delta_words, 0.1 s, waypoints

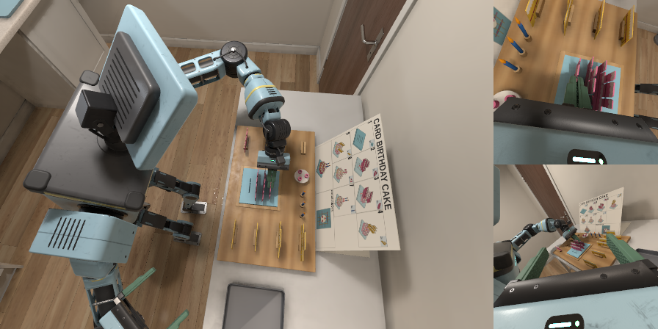R -198 599 -48, 73 7 68, 66 22 -72, 110. L 67 823 292, -7 76 -65, -99 0 11, 1. Base. Camera 898, -2 91 41, 100 3 0

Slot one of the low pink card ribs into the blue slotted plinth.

R right 0 L up 3 tipaway 0 close 1 B500501500
